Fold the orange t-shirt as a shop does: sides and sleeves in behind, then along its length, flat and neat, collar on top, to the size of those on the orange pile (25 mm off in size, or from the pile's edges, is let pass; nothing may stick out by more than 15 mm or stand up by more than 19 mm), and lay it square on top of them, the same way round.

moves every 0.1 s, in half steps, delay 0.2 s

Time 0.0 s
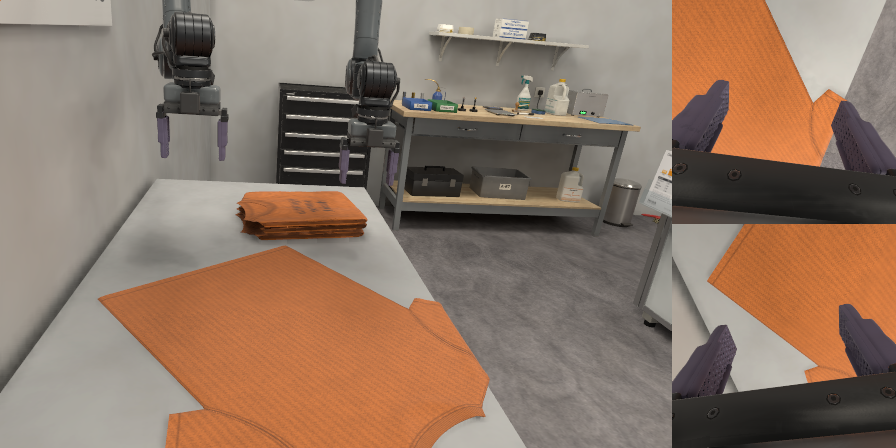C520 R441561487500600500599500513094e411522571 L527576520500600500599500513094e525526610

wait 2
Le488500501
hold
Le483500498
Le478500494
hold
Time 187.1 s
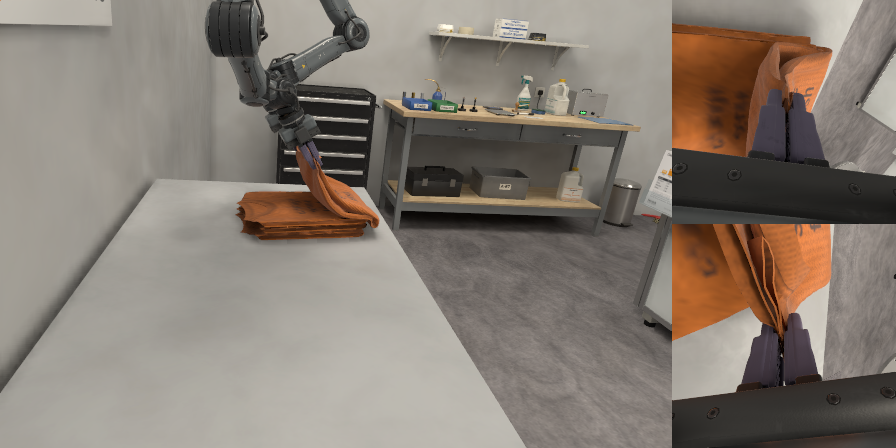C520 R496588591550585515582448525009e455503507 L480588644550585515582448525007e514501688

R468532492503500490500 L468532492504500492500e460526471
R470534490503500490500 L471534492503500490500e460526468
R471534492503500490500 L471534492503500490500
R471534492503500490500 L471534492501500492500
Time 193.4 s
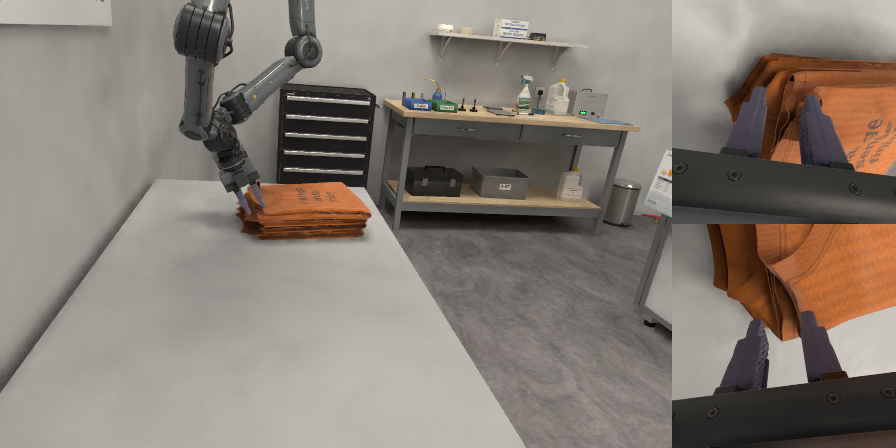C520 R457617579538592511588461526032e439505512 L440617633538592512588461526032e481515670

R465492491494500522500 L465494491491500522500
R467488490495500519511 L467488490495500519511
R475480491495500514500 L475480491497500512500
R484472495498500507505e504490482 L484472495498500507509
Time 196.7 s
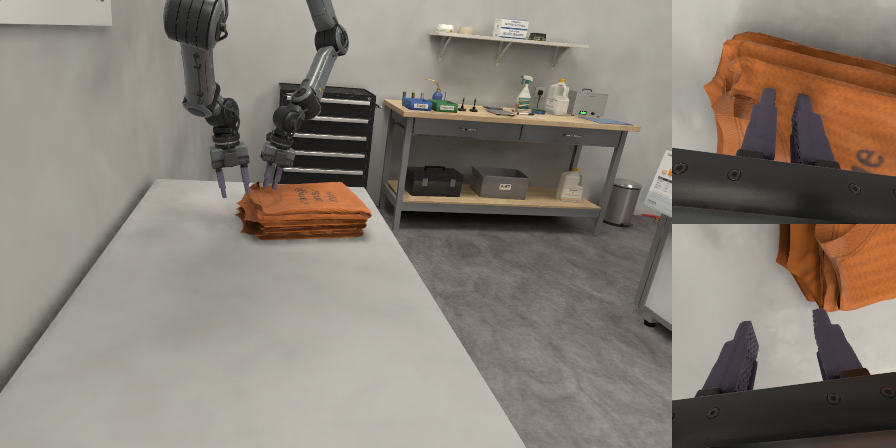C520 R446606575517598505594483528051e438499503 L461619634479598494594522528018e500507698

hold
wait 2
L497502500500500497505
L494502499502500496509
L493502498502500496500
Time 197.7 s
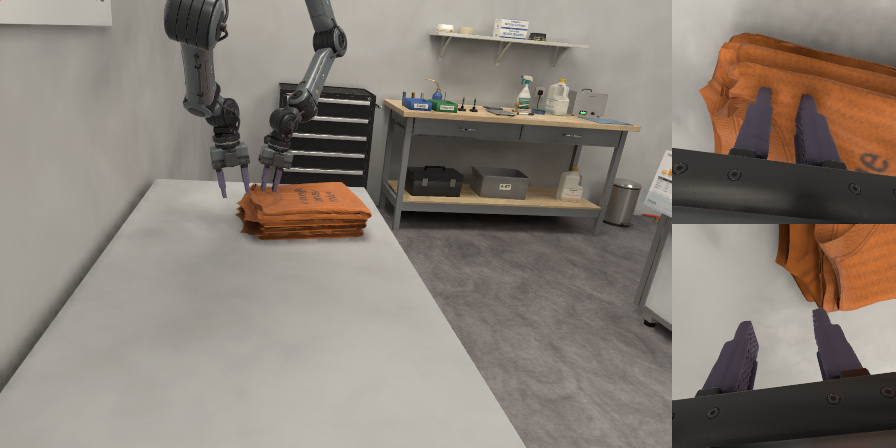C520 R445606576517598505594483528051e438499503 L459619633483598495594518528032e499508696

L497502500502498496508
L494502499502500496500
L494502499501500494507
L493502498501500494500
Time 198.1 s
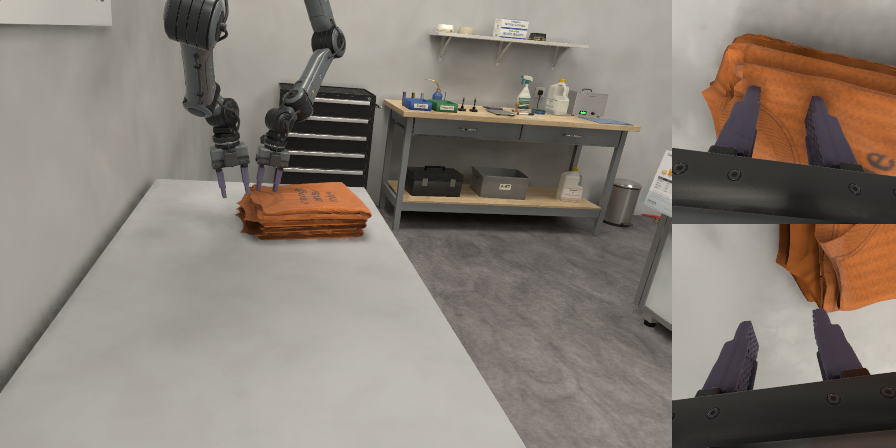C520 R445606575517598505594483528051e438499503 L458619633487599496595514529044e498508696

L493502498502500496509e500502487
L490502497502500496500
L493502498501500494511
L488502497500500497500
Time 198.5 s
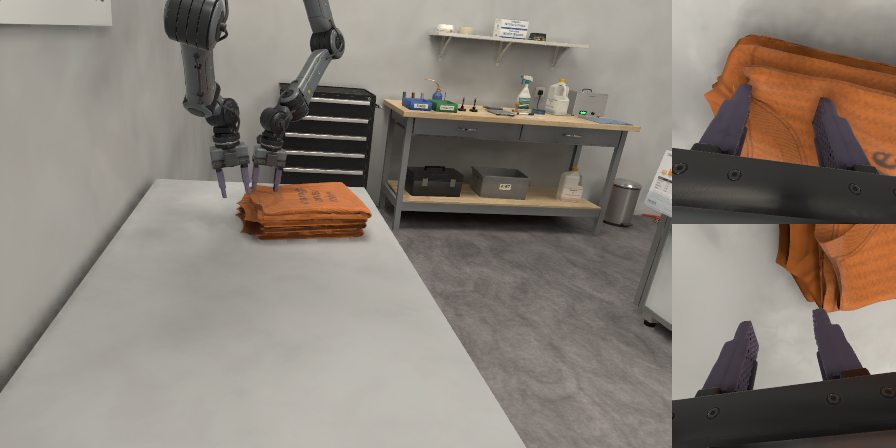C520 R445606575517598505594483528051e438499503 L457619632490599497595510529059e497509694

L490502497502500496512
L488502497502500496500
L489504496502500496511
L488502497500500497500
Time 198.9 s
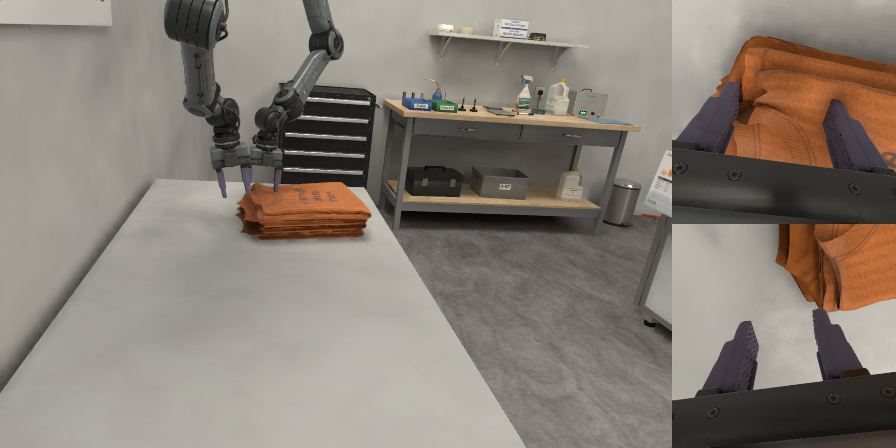C520 R446606575517598505594483528051e438499503 L454619632494600498596506529082e496510692

L489502496
L490500497500500500500
hold
hold
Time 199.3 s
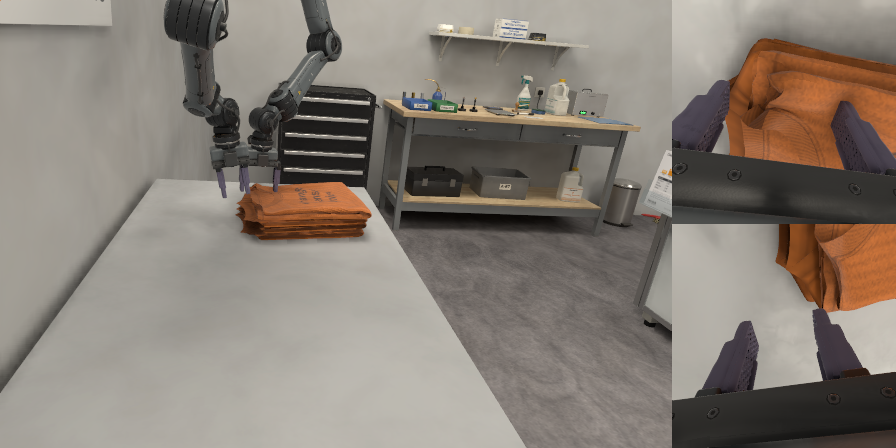C520 R446606576517598505594483528051e438499503 L452620631496600499596504529093e495510691

L500502500
R500500500498500501493
R510498503498500507500 L500496500
R523494510498500514480 L500488500
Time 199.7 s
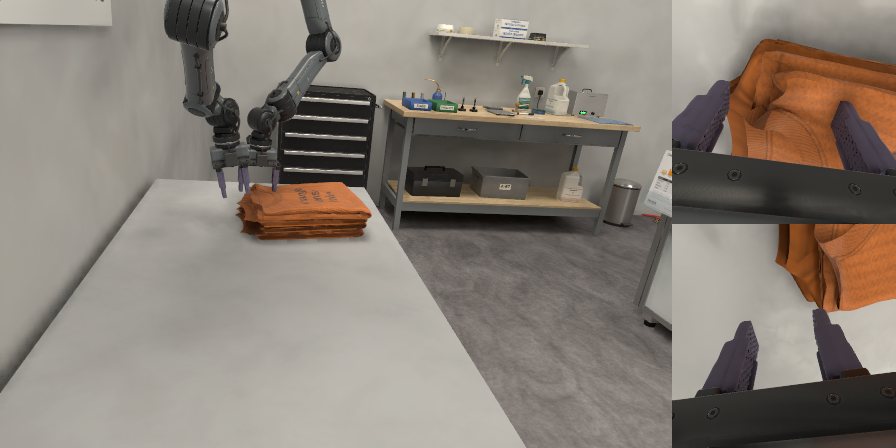C520 R446606575516599504594483528051e439499503 L452619631496600499596504529093e494510691

R535494516494500522500 L500480500
R541492521492500526486 L500474500
R546492527491500525500e472520536 L500468503
R546494527493500520500e457528556 L498464507
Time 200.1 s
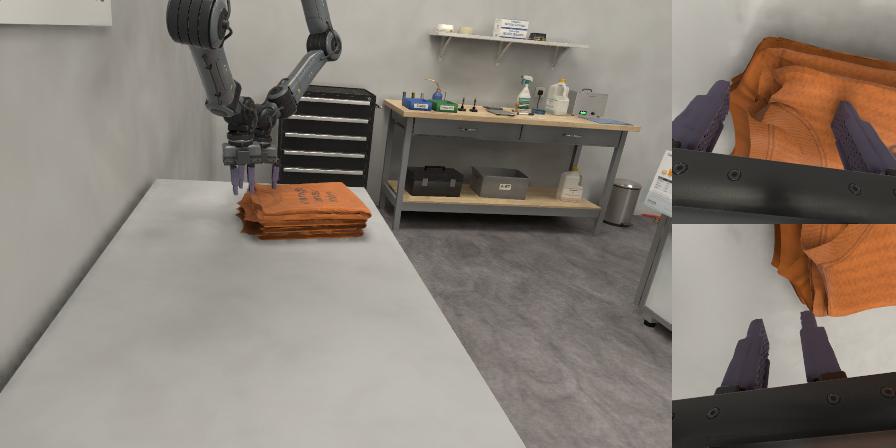C520 R453605579502600501596498529024e439500504 L452615631496600499596504529093e495510693

R542498528497500512500e472528555 L493462523
R540500529499500506500e494524545 L489462539
R537502532 L487466545
R532502531 L485470549
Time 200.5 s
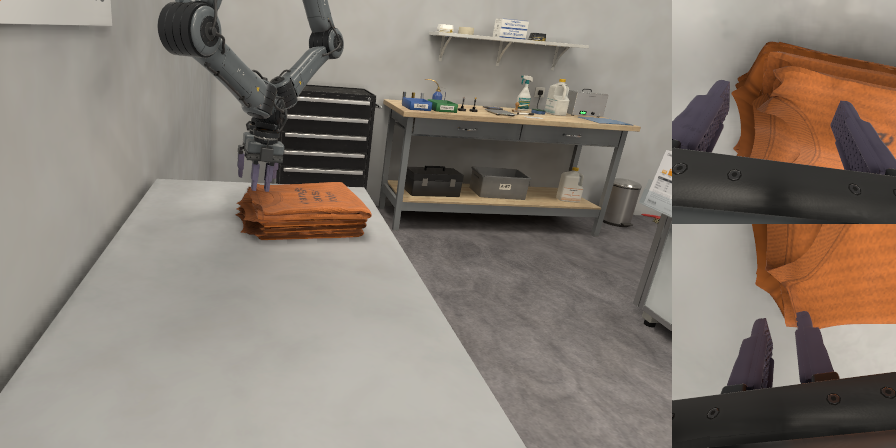C520 R463604585492600497595509529024e434506515 L450607636496600499596504529093e497507700

R523502523 L486476541
R518500517 L490482530e517486512
R509500505 L497492515
L501498504
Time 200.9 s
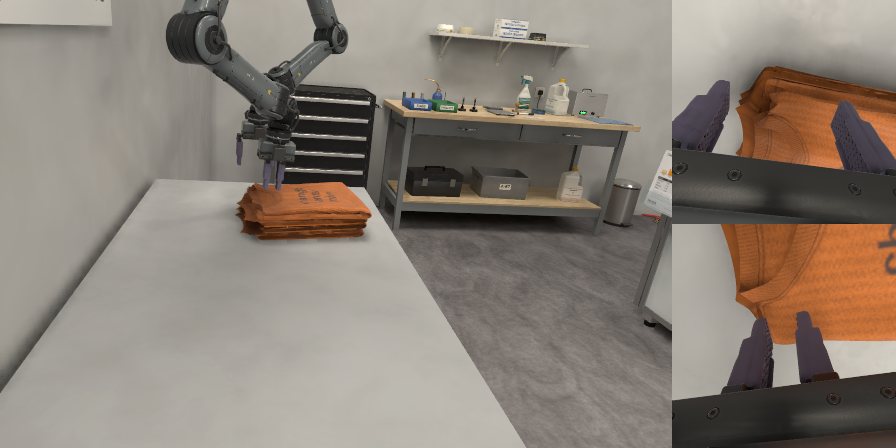C520 R468604591491600498595509529024e435509521 L447601645496600499596504529093e501503706

R500502500 L498500501
hold
R501498502500500500507 L500500500
R510490500 L512492499
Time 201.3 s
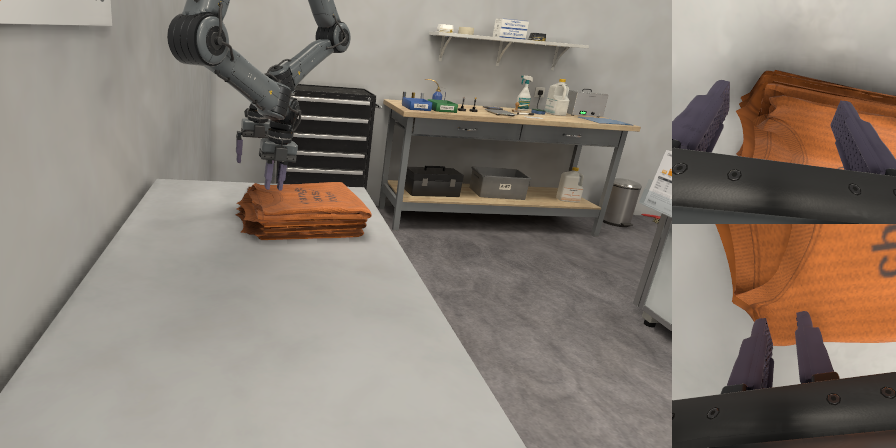C520 R468604591492600497595509529024e436509521 L447601645496600499596504529093e501503706

R524480499500500497521 L524482499
R541468501 L541472501500500497500
R553460500502500496518 L551466501
R557456502502500496500 L555462503
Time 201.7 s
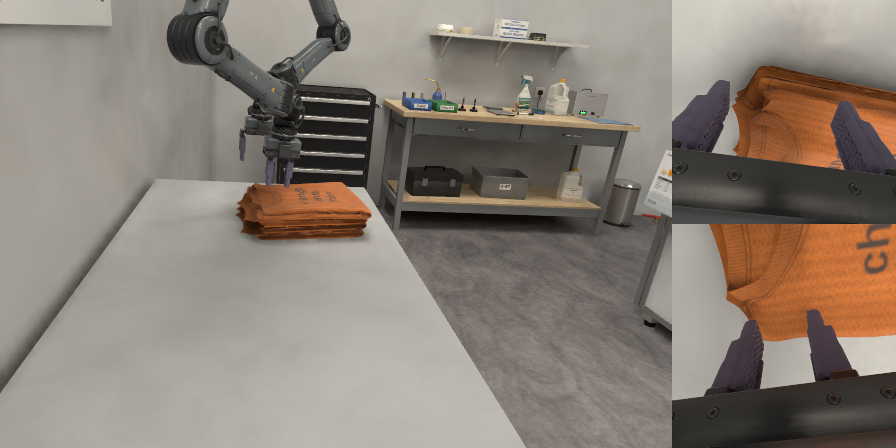C520 R474600591493600498596507529045e435509522 L453597645497600499596503529093e502501710

R558454500499500496514 L555460503502500499500
R557454502501500494500 L557460502e495486529
R557454502502500496514 L556462500500500497500e494490522
R558454500500500497500 L557462499e487494520
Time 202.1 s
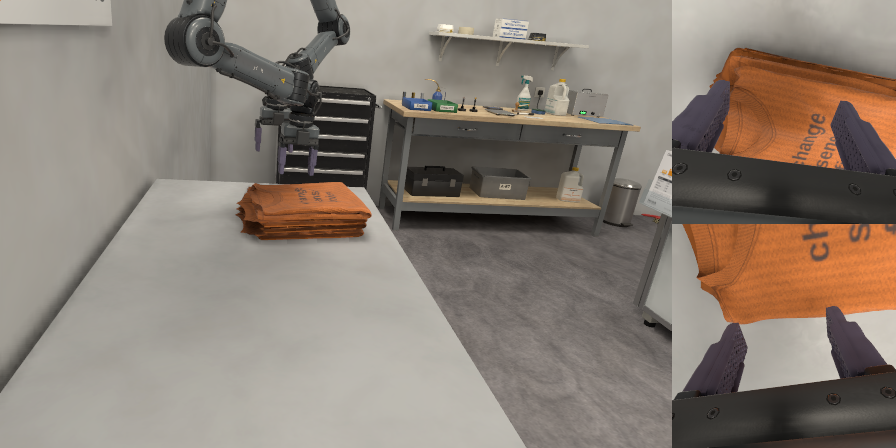C520 R486590591497600499596504529073e432510527 L465588646498600499596502529093e502497718

R555456503500500497507 L552462503500500497500e484498512
R547462502501500494500 L544468501e490498503
R533474500 L534478502502500499500
R520486500 L518488501
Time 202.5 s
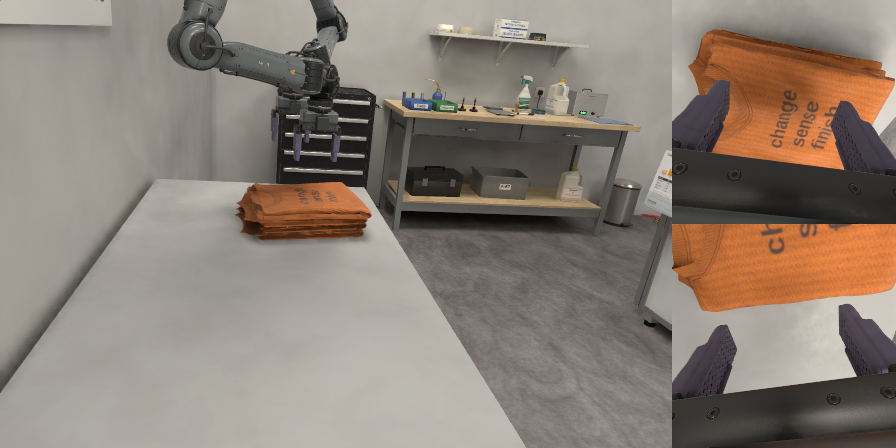C520 R498580591499600500596501529093e430512537 L477580646500600499596501529093e499495721

hold
hold
L499502498
R497500500
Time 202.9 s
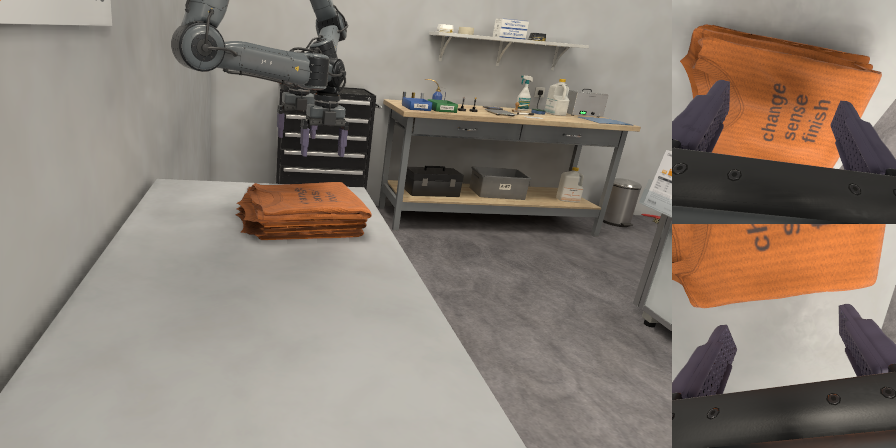C520 R501578591500600500596500529093e431513539 L479578646500600500596500529093e499496721

R487504500500500497500
R476510498502500493493
R461516495503500490500
R448518495504500489488
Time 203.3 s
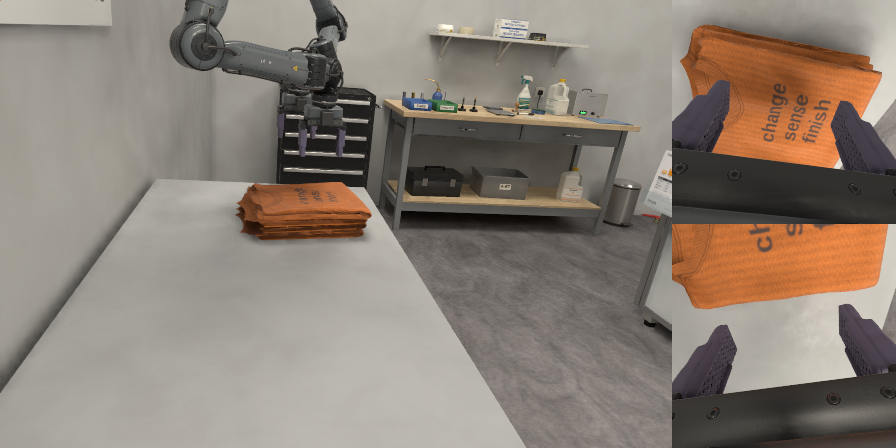C520 R498580591502600500596498529093e431511533 L479578646500600500596500529093e499496721

R442522494506500488500
R442522494505500486489e576460399
R442522494505500486500e574464425
R441522495506500488494e560476456
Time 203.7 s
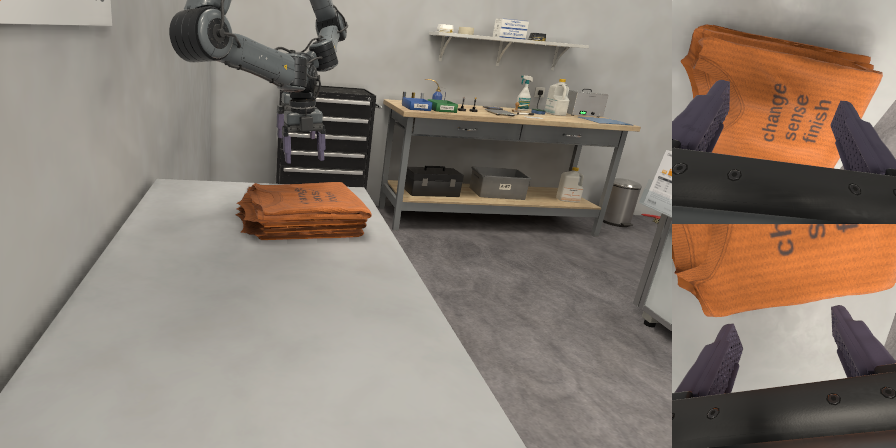C520 R486584590512599503595488529077e443504509 L479578646500600500596500529093e499496721

R440522494505500486500e553486480
R440522494503500485494e546498497
R440524494503500485500e530508512
R441524492505500484493e509516521
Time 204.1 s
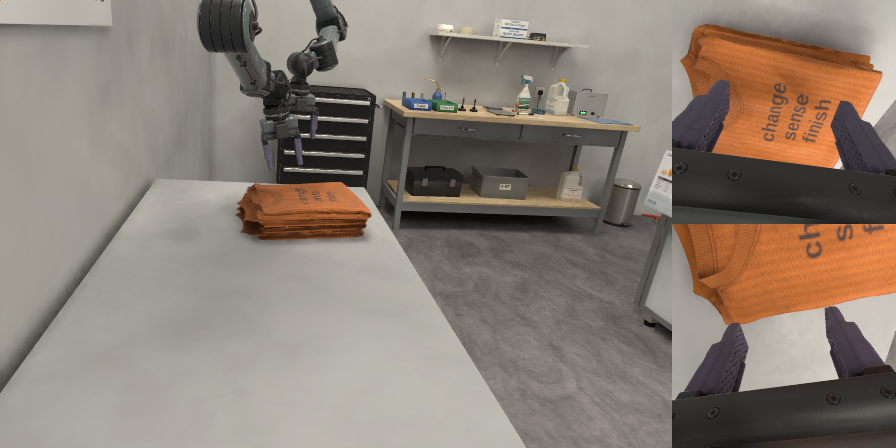C520 R473589589522597507593477528065e456501504 L479578646500600500596500529093e499496721

R442524494507500482500e488518527
R442524494505500481490e473520531
R445526497506500478500e447520533
R449530499508500474491e423514531
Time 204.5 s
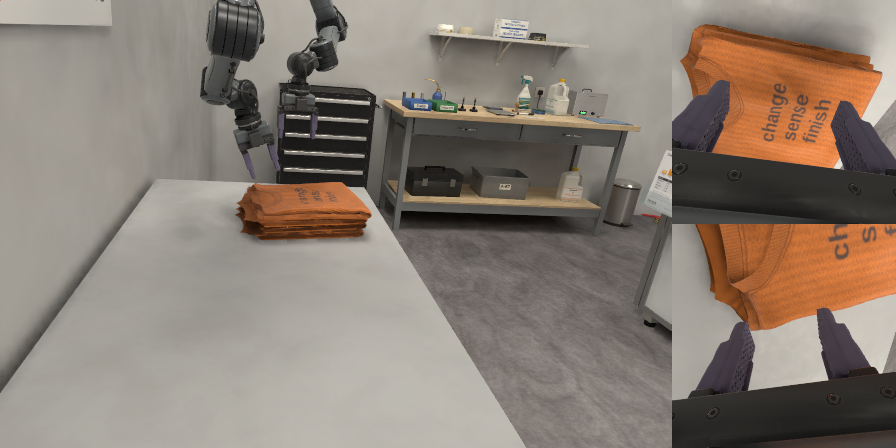C520 R460594587535593511589463527048e454504509 L479578646500600500596500529093e499496721

R462532499506502472500e421510535
R478536501508502471495e432510540
R492544509508500474500
R498554514506500478496
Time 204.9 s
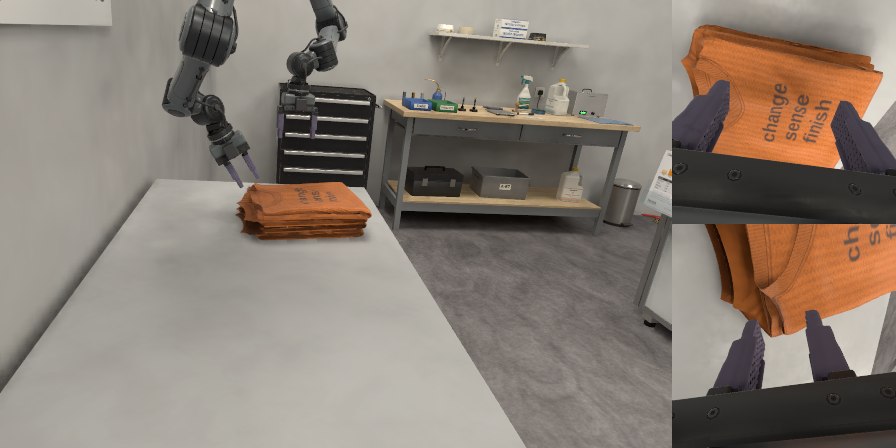C520 R452602587554583516579444523034e438507517 L479578646500600500596500529093e499496721

R512556519507500480500
R521550517507500482500
R524540512503500490500
R522530509500500497500
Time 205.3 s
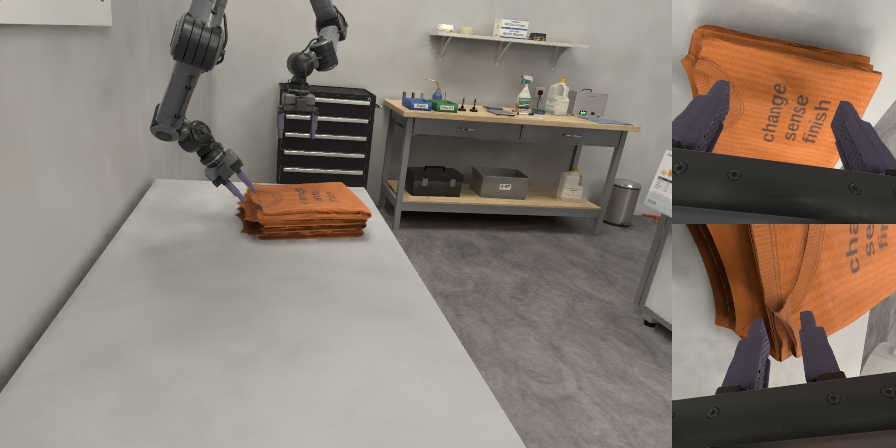C520 R454613591567572520569430520030e432511532 L479578646500600500596500529093e499496721

R517518502
hold
R502502499
hold
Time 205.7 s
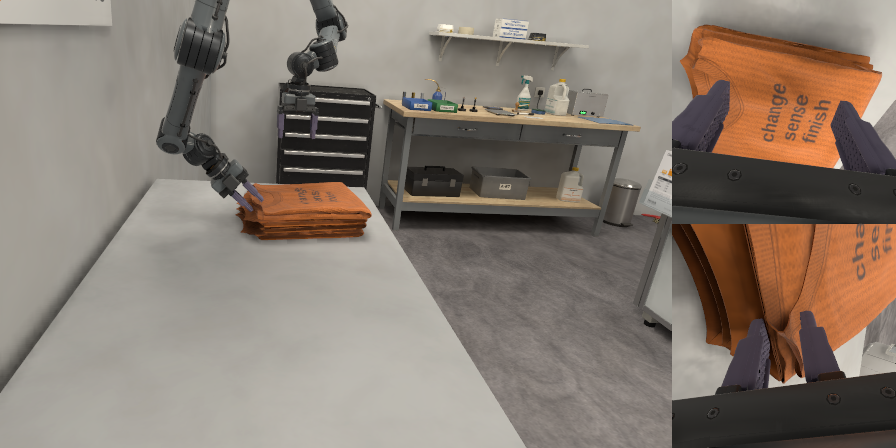C520 R457618592568571520568429520030e432512536 L479578646500600500596500529093e499496721

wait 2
R500500500500500500491
hold
R500500503
hold
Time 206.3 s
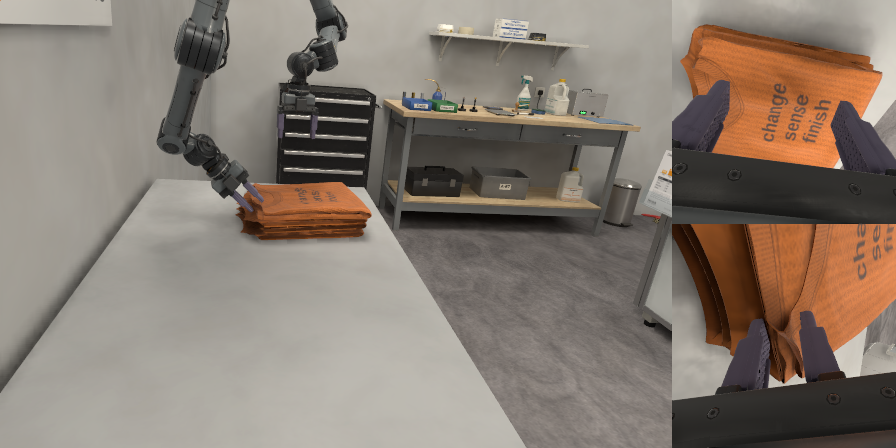C520 R457618592568571520568429520030e433512536 L479578646500600500596500529093e499496721

hold
R499500498500500500488
R500500500
hold
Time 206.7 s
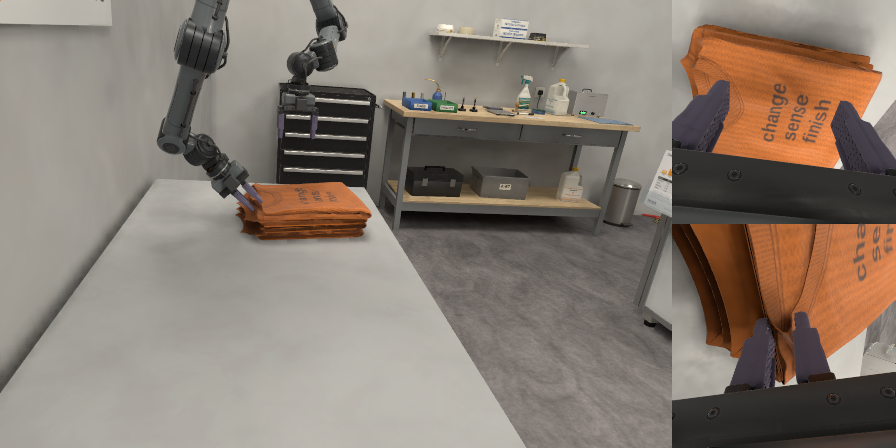C520 R457618592568571520568429520008e432512536 L479578646500600500596500529093e499496721

hold
R500500500500500500497
hold
R501500502500500500504
hold
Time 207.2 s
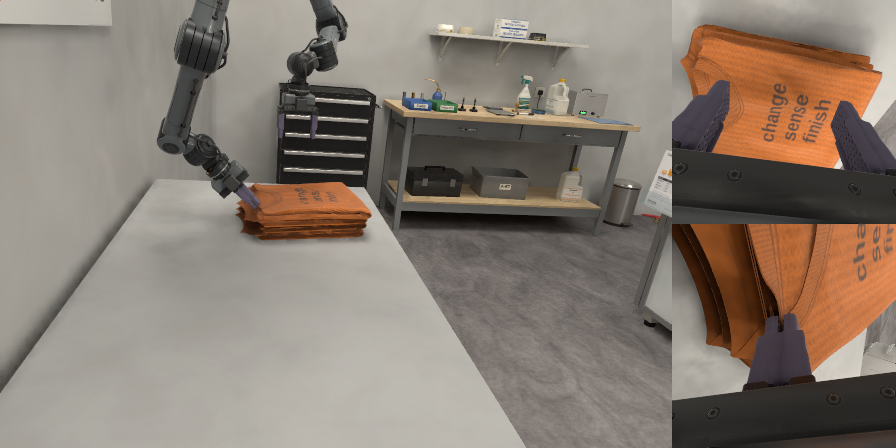C520 R457618592568571520568429520002e432512536 L479578646500600500596500529093e499496721

R502502499500500500495
hold
hold
R501500502
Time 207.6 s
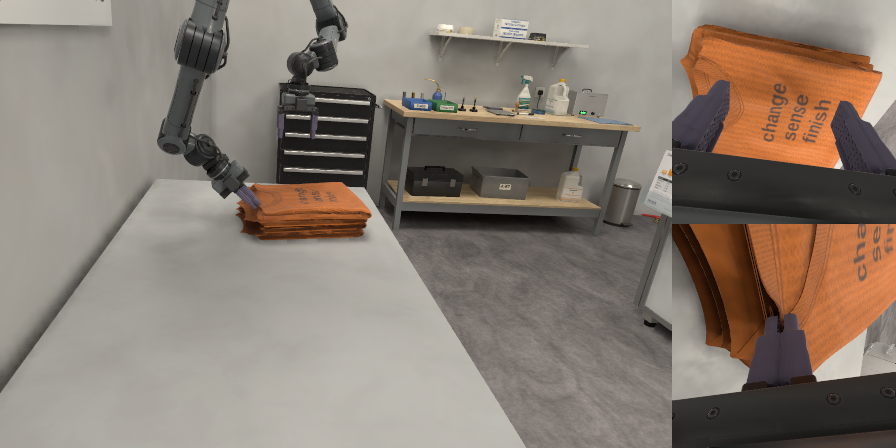C520 R458618592568571520568429520003e432513536 L479578646500600500596500529093e499496721

hold
hold
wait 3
R496500498500500497500
R492500496501500494500
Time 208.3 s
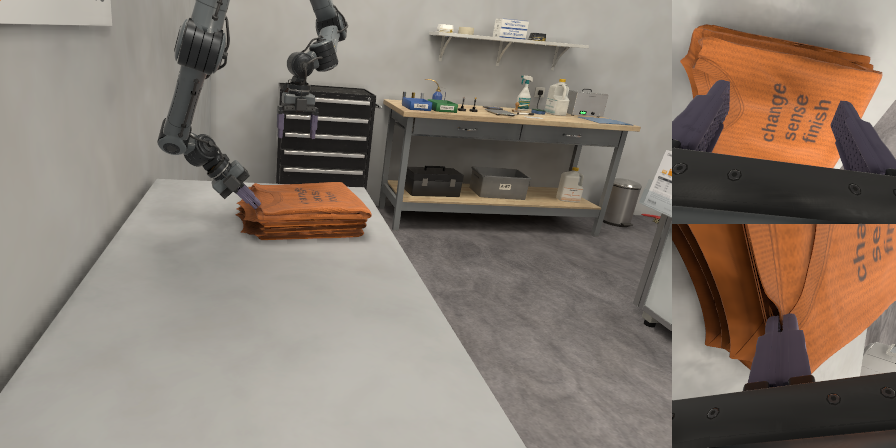C520 R458618592568571520568429520002e433513536 L479578646500600500596500529093e499496721

R488502494502500493500
R487502493503500490500
R487502493503500490500
R488502494501500492500
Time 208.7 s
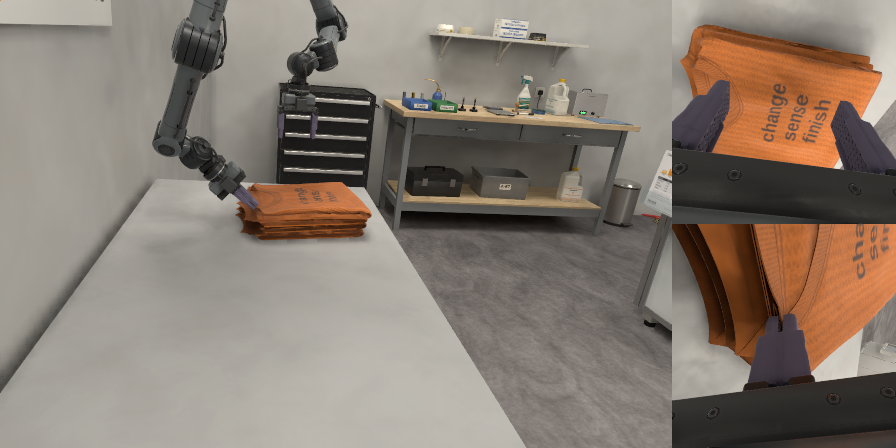C520 R456618591572566522564425519002e429512541 L479578646500600500596500529093e499496721

R494502495501500492500
R492504496501500494500
R496502498500500497500
R497500500
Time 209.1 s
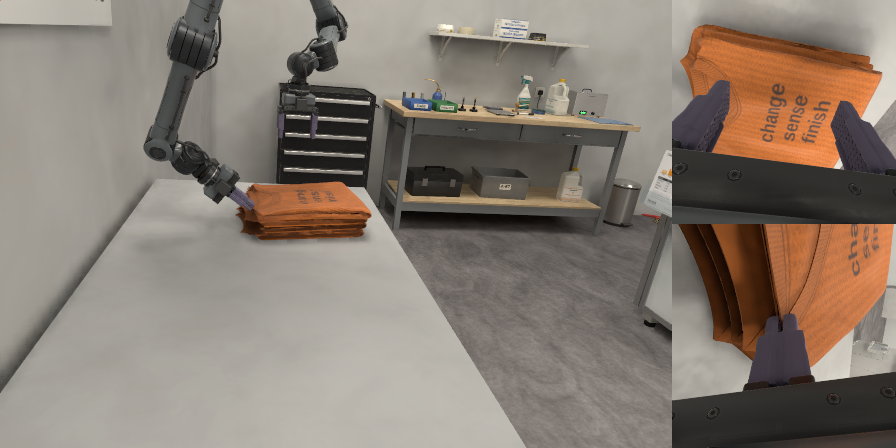C520 R454619590575562523559421518002e425512549 L479578646500600500596500529093e499496721

hold
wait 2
R496500498
R492502496500500503500
R491502495
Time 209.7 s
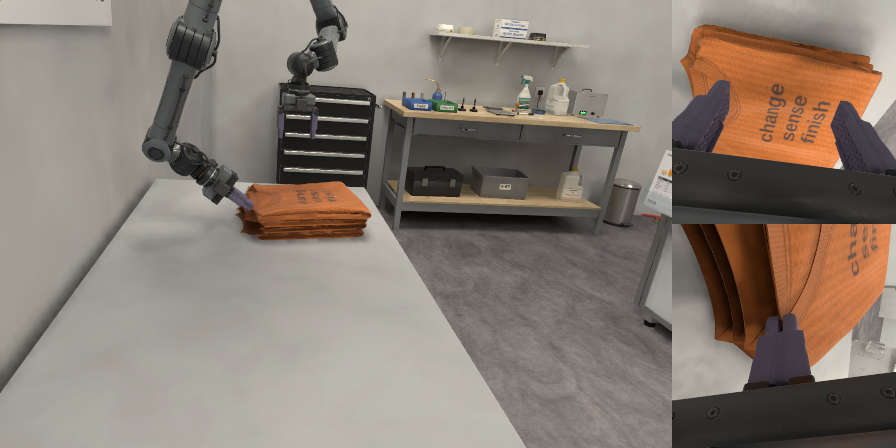C520 R454619590576561523559421518002e424512549 L479578646500600500596500529093e499496721

R492500496498500504500
R490500497
R493502498500500503500
hold
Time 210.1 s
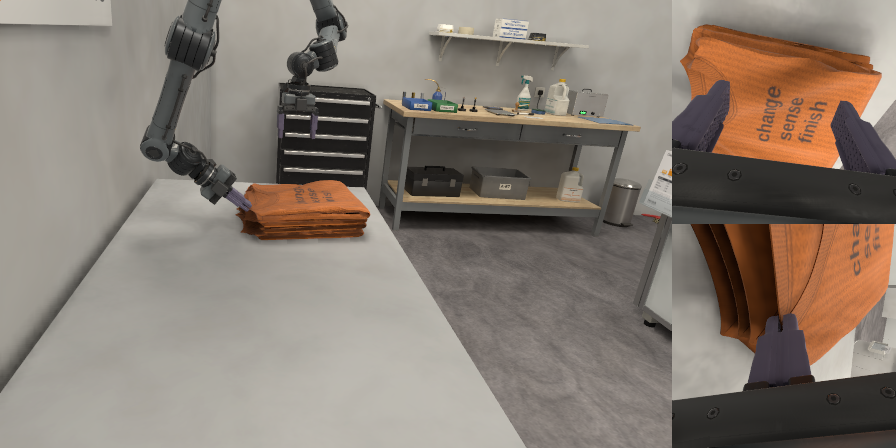C520 R452619589574563522561423519002e424512547 L479578646500600500596500529093e499496721

R499500498
hold
hold
hold
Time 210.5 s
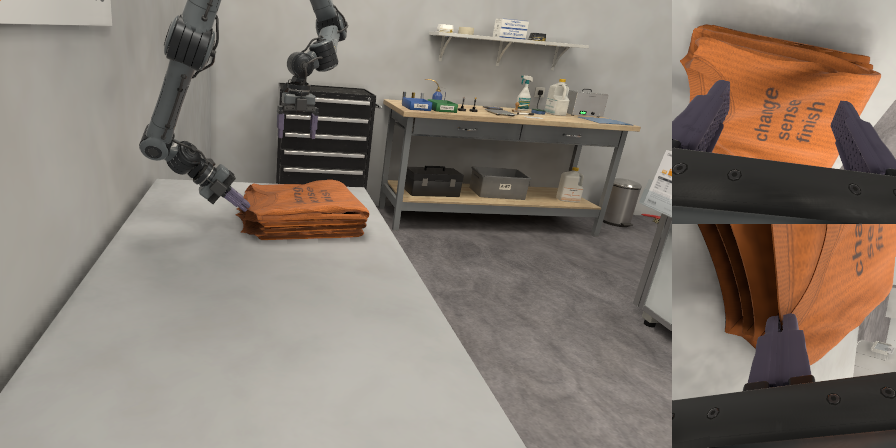C520 R451619589574564522561423519002e424512546 L479578646500600500596500529093e499496721

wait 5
L486504495502502496500
L469510489501502492493
L450516481501504489500
L441518480503506485487
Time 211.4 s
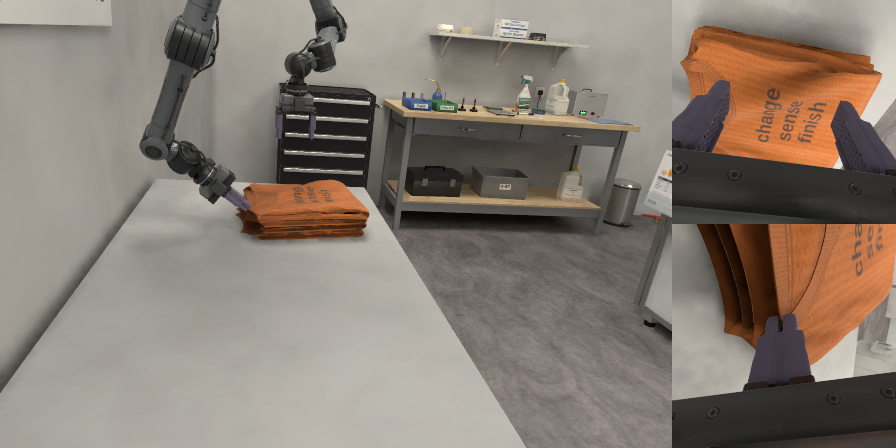C520 R451619589574564522561423519002e424512546 L475580645503600501596497528093e498497719

L433520478504506482500
L434522480504506482480
L436522479504506482500
L436524479503506480493
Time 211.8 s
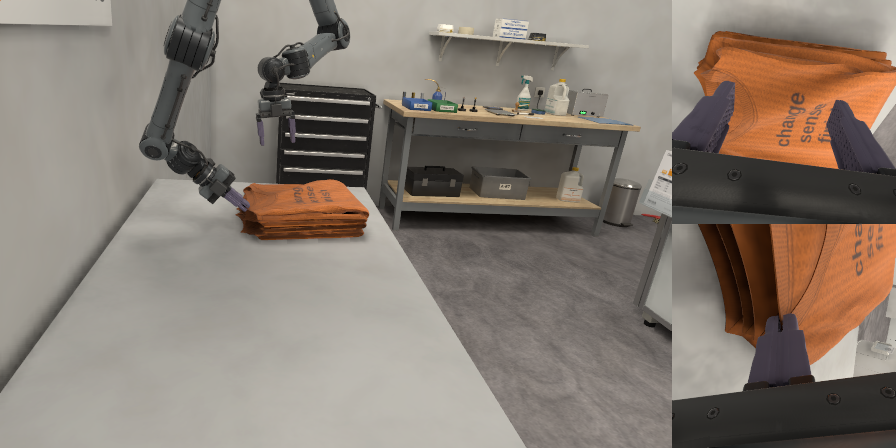C520 R451619589574564522561423519002e424512546 L462584640516599503596484523073e503503705

L436524479504508479500
L437526478506508478489
L440530478506508475500
L450534478505510471492
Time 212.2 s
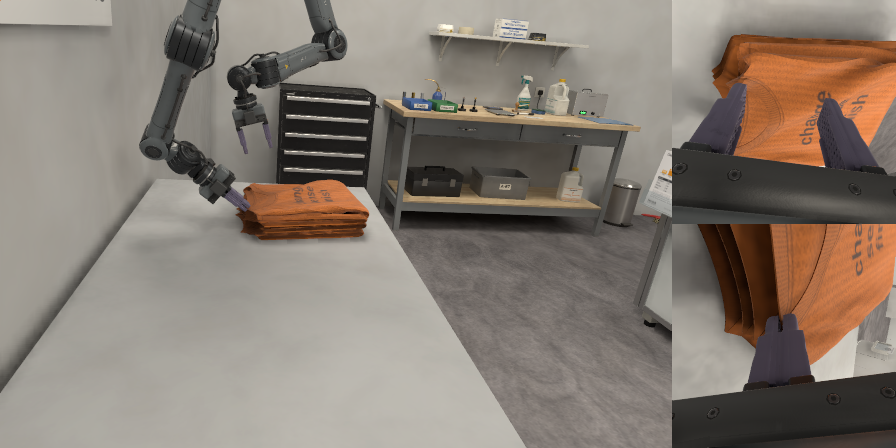C520 R451619589574564522561423519002e424512546 L448590636532595505593468517055e495511685

L467540480506508468500
L479550483504506469494
L488560484504504469500
L493560485505500471497
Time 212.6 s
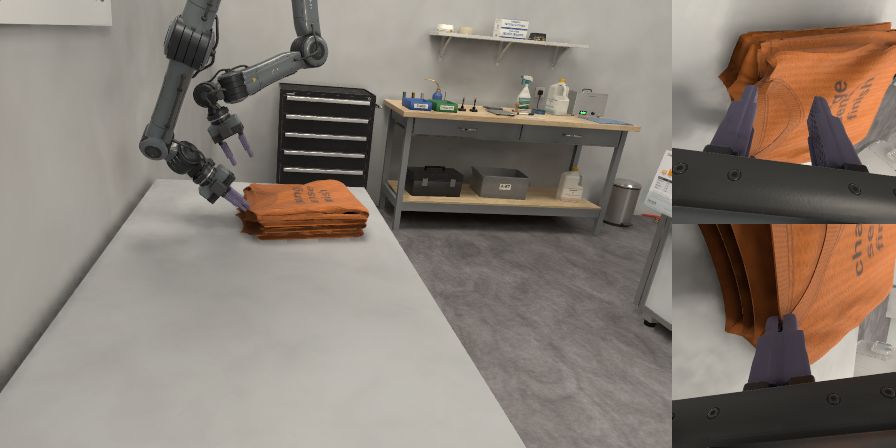C520 R451619589574564522561423519002e424512546 L440599631554584506583446510041e480515667

L499540488503498480500
L503516498
hold
hold
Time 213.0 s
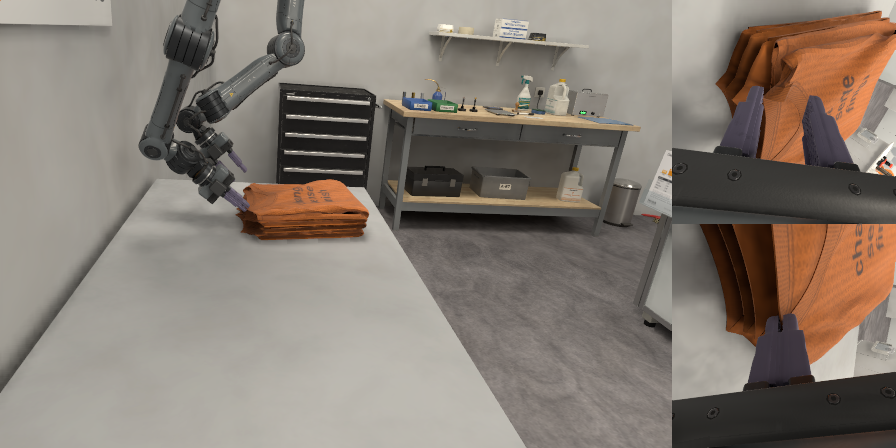C520 R451619589574564522561423519002e424512546 L439608629566574508574433509038e466514657

hold
hold
hold
Re508504494
hold
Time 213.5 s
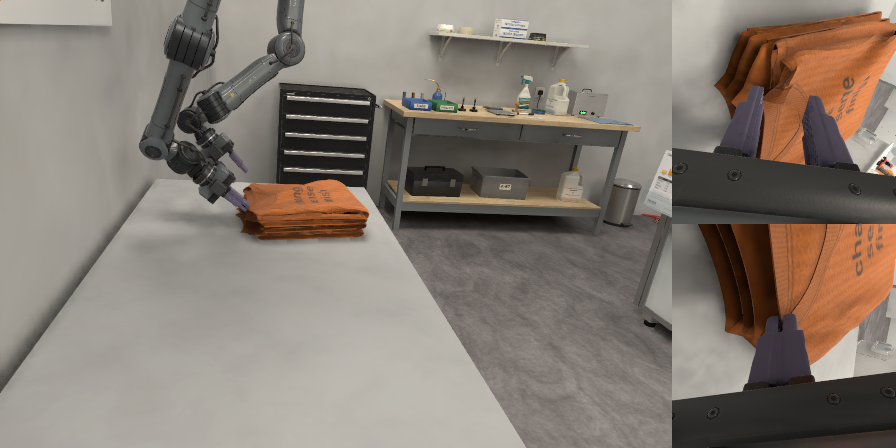C520 R451619589574564522561423519002e424512546 L439608629566575508574434509038e467514657

Re507510482 Le502512503
Re506516472 Le505518506
Re507520470 L499498498e509522508
R500498500e508520471 Le511524511
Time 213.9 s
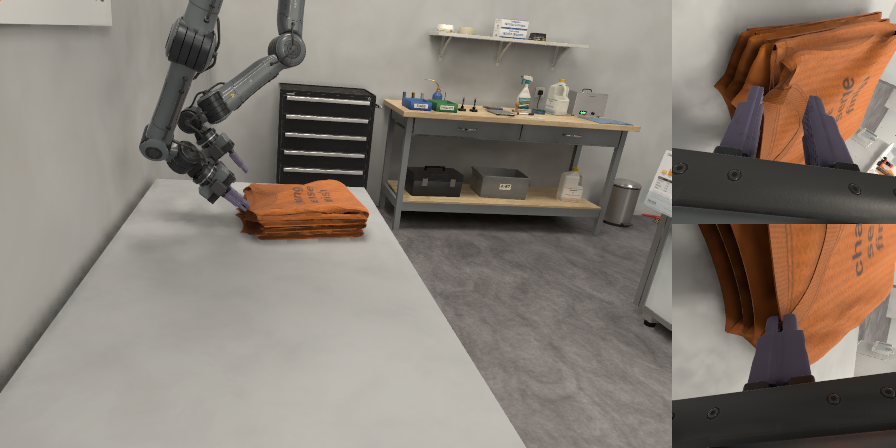C520 R451619589573564522561423519002e426514542 L439608629566575508574434509038e468517658

Re508522471 Le511526511
Re508524471 Le513528513
Re508524471 Le511530514
Re506526472 Le509532515
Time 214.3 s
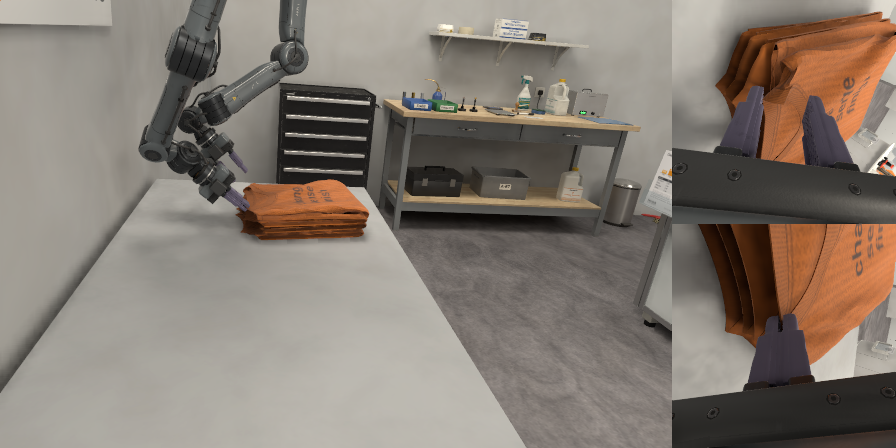C520 R451619589573564522562423519002e428519536 L439608629566575508574434509038e471523661

Re506526475 Le508532514
Re506526478 Le507530512
Re506524478 Le507530512
Re505524481 Le506528511
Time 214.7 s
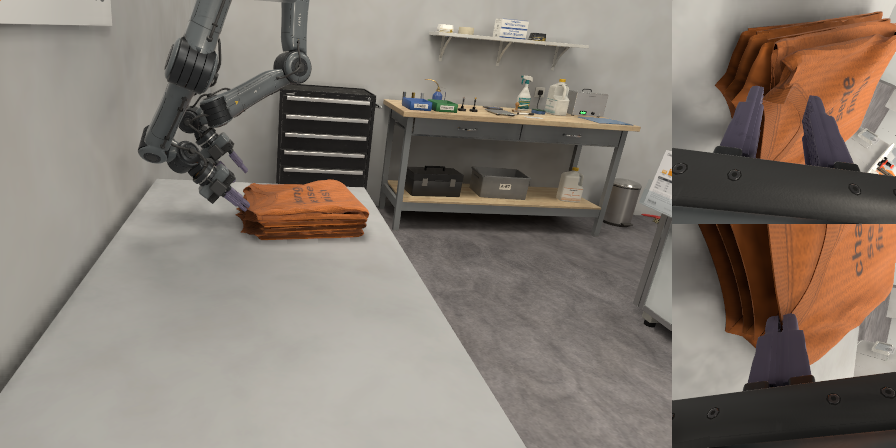C520 R451619589573564522562423519002e429524530 L439608629566575508574434509038e473530664

Re503522485 Le505526509
Re502518486 Le508522504
R500502500e501516489 L500502500e518516494
Re501514492 Le523512484
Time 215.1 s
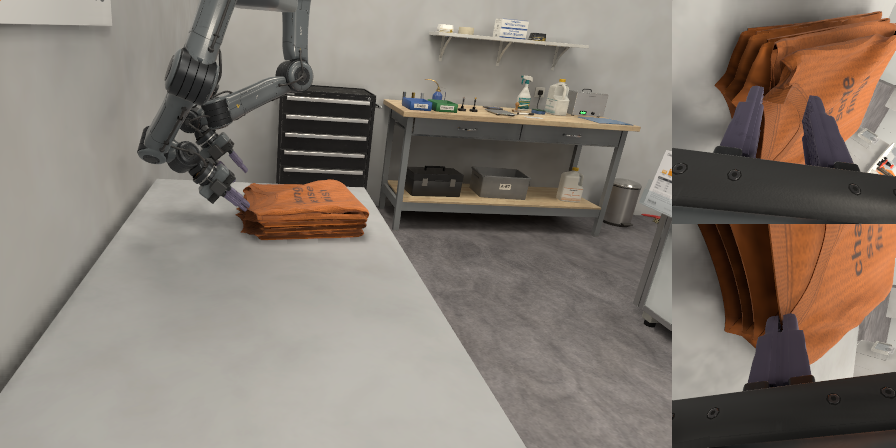C520 R451619589573564522561423519002e430529526 L439608629566575508574434509038e474536666

Le521506479
hold
hold
hold
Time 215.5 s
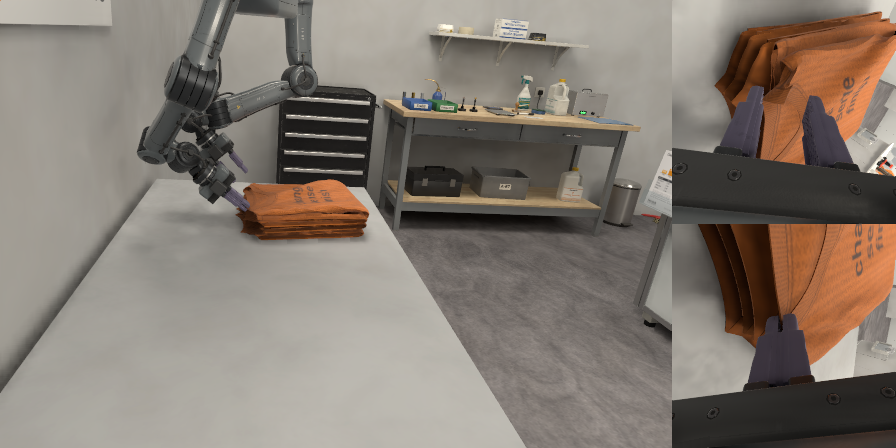C520 R451619589573564522561423519002e430531525 L439608629566575508574434509038e479537663

L500502500
L500506497500500497500
L501512492501500494497
L502518486501502492500
L505522484501502489500
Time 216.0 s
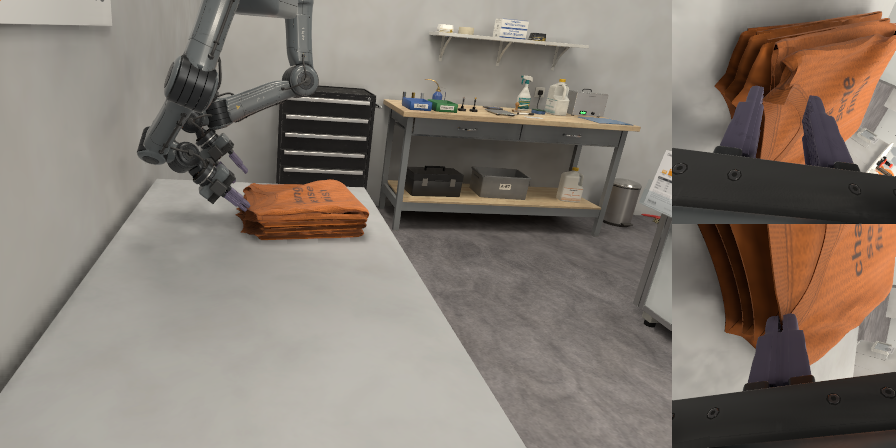C520 R451619589574564522561423519002e430531525 L439609629567574508573432509038e477537662

L509524488501500489500
L515524496501500492500
L521522501500500497497
L524520504500500500500e503504508
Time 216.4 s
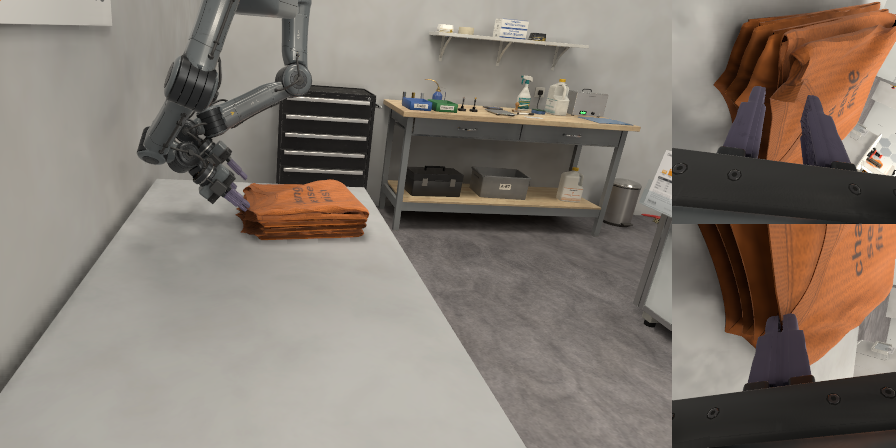C520 R451619589573564522561423519002e430531525 L441614626573568509567426508035e473537658

L521516504e503504508
L512512503500500500500e504502502
Le504500499
L508504501
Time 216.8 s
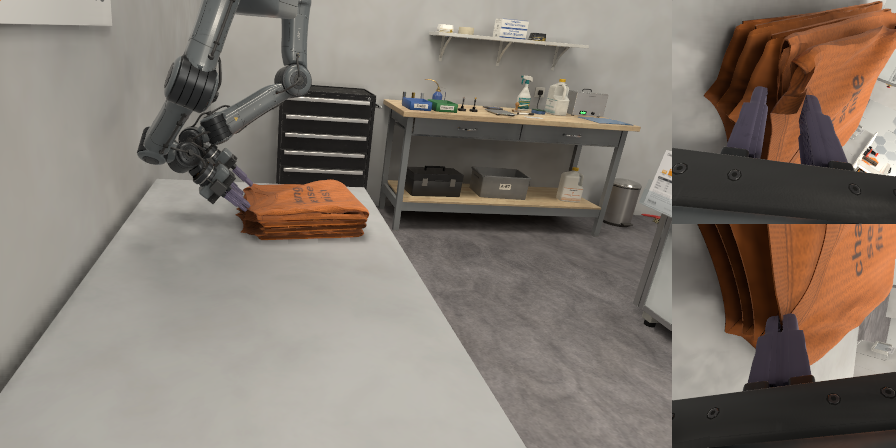C520 R451619589573564522561423519002e430531525 L445618626573567508567426508031e473537659

hold
hold
hold
hold
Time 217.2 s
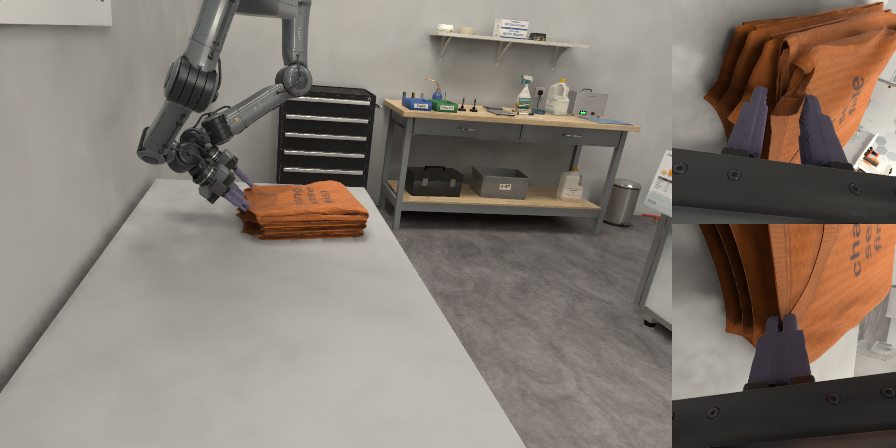C520 R451619589573564522561423519002e431531525 L445618627573567509567426508032e474537659

L504500499500500497497
L506500501500500497493
L506502501500500500500
L507502502500500500488
L504498502
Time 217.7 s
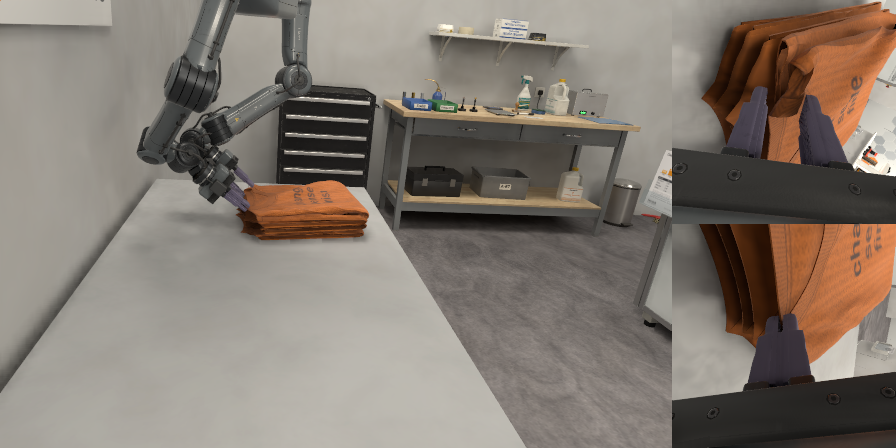C520 R451619589573564522561423519002e431531525 L446619627574567509566426507025e474537659

L502498499500500500490
L502498499500500500490
L503498500500500500495
L501498502500500500495
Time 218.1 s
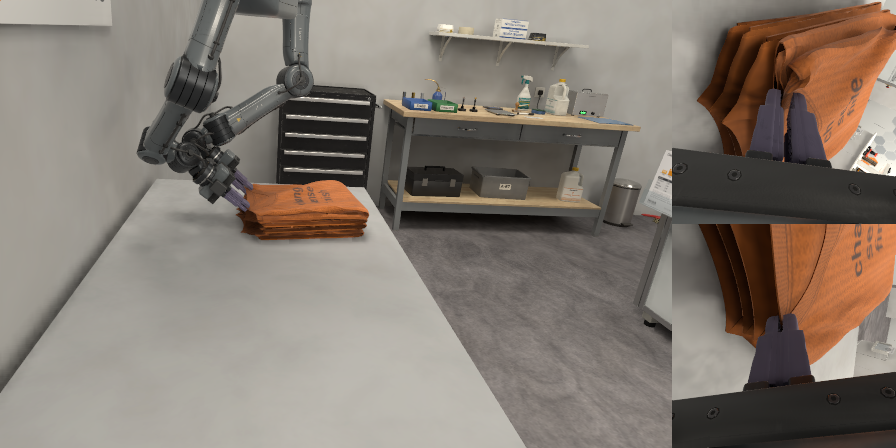C520 R451619589574564522561423519002e431531525 L447618627574567509566425507009e475537659

L501498502
hold
hold
hold
